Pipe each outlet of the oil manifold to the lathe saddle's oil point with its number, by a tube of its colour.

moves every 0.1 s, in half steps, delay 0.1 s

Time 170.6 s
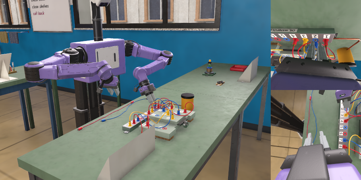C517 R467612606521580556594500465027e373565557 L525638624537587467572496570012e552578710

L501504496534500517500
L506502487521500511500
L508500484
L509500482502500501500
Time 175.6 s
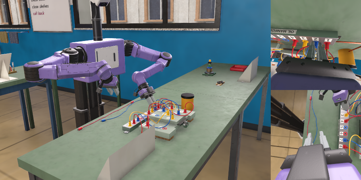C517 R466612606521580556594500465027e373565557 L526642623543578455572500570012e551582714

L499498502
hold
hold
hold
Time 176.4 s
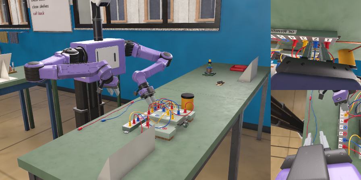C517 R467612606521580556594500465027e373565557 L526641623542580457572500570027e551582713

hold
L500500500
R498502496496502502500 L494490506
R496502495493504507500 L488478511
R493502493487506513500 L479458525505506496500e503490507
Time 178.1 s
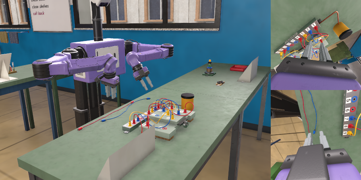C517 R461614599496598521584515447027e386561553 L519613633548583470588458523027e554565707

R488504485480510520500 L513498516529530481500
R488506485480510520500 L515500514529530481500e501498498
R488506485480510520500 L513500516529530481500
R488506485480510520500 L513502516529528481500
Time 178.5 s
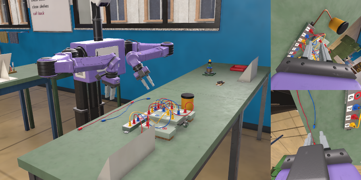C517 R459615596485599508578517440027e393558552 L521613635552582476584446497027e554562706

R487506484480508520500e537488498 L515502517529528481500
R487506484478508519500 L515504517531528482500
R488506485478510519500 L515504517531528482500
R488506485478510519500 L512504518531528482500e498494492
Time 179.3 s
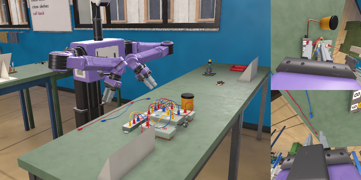C517 R455618590461591486565517426027e407551552 L526614642564576486560440447027e553560705

R488506485480510520500 L513504516534526481500e495460482
R488506485480508520500 L513504516534524481500e491464477
R488506485480508520521 L513506516533524483521e490462479
R488506485478510519500 L512506515534524484500e486462474
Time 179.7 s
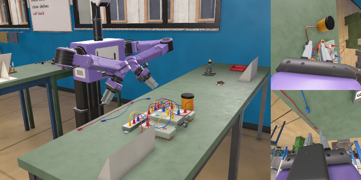C517 R452619587449583477559514420027e415547554 L529615645570570491542448426027e552553701

R488506485478510519500 L512504515535522482500e487458472
R489504488480510520500 L510504514535522482500e483460467
R490504486481508518500 L509506515536522481500e481458464
R492506487481510518500 L510506514537520484500e480466465
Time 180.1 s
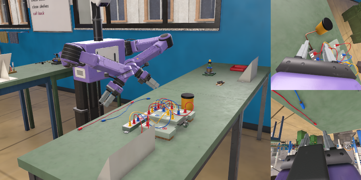C517 R450620585437572470552510415048e423544557 L531616647577564495526462411048e550546696

R490506489478510519500 L510506514538520482500
R490506489478510519500 L508504513537518484500e474472459
R492504490481508518500 L507504512537518484500e472474458
R494504491485508516500 L506504509530514486500e477480466
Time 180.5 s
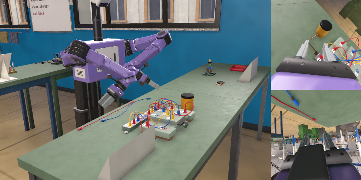C517 R449621582427560466546504411048e432541561 L533617650583556499510483402048e546541689

R494502494487506513500 L505504508525510490500e485494476
R496500495 L502502504513506494500
L501500503507502497500
hold
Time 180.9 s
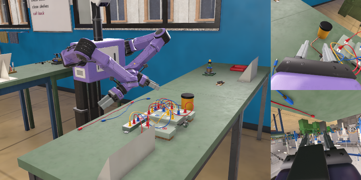C517 R448622581421550464542500409048e438540565 L534618651587550501502500400048e543538684

L500500500
hold
B499500501
B490500511
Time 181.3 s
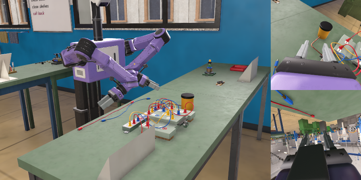C517 R447622581421550464542500409048e437540565 L534618651587550502502500400048e543538684

B475499528
R498498506 L497498508 B461498544
B456498549
L492494512 B461499542
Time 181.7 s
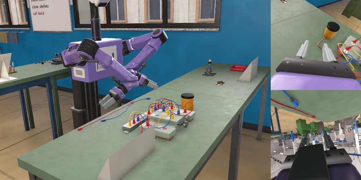C517 R449622587424550458549501413048e439540571 L530618664586550509510501400048e535538698

B475500527
hold
L509506482
hold
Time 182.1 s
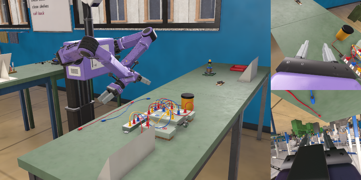C517 R446621599429550451556499417048e440540580 L520617682586549515518499402048e525538715

hold
hold
hold
R498500499
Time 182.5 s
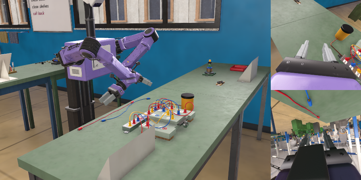C517 R447621598428550452556500417048e440540580 L521618681585550515518500402048e525538714

hold
L504502498
hold
hold
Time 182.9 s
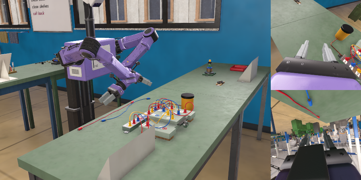C517 R448622597428550452556500417048e440540580 L522618680585550516518500402048e525538714

R498530503 L492538526
R498564499 L487578549e506550480
R498588499 L485608567e510574478
R500586500 L485604567e509578482
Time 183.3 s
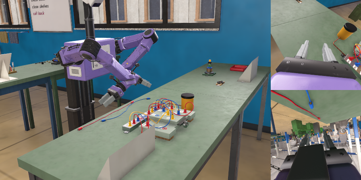C517 R447626597428550452556500417048e442544580 L520624684585550516518500402048e525542712

R498558503 L488572547e504554486
R498526503
hold
hold
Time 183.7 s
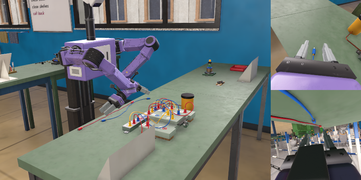C517 R447638597428550452556500417048e444554579 L518638693585550515518500402048e526552709

hold
hold
hold
R503520499500504500478 L500518500499500502478
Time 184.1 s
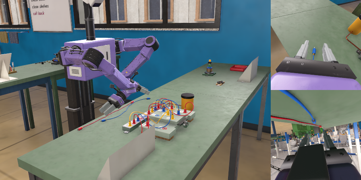C517 R447638597428550452556500417048e443554579 L518638693585550516518500402048e526552709

R506538499500506500500 L498536499
R506546499500506500500e504542501 L498546499
R506540499 L499542497
R502530501 L500532500
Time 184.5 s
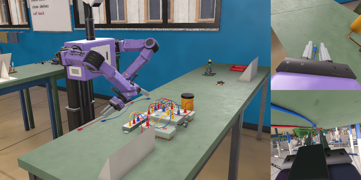C517 R448643597427550454553500416026e444558580 L518643693585550515518500402026e526556708

R499522502 L499522502
R499516502 L499516502e501518503
R500512500 L500510500e501512503
Le501510506
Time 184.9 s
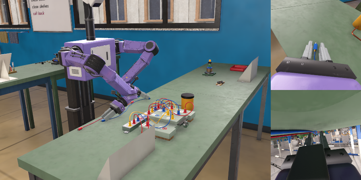C517 R448648597427550454553500415026e445563580 L518648693585550515518500402026e526561707

L500502500
hold
hold
hold
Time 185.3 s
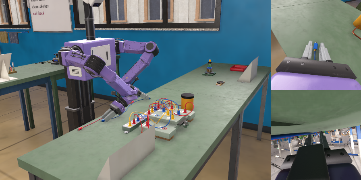C517 R448649597427550454553500415026e445563580 L518649693585550515518500402026e526562708

R500500500500500500474 L500500500500500500474
hold
hold
hold
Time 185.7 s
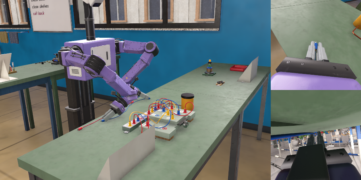C517 R448649597427550454553500415012e445563580 L518649693585550515518500402012e526562708

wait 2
R500492500502500497500 L500492500497498501500
R500484500504500493500 L500484500493494503500
R498472499506500487500 L500470500485486505500
R498460499508502484500e459470468 L500462500478480507500
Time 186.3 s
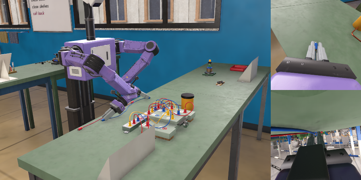C517 R448647597428553455553500415012e444562579 L518647693584552516520497402012e526561709

R510440495510502480500 L505456489473476509500
R525422488513502477500 L509454475471472512500
R542414480514502475500 L522450459469470511500e515466558
R555416471514502475500e447450475 L536446449468470513500
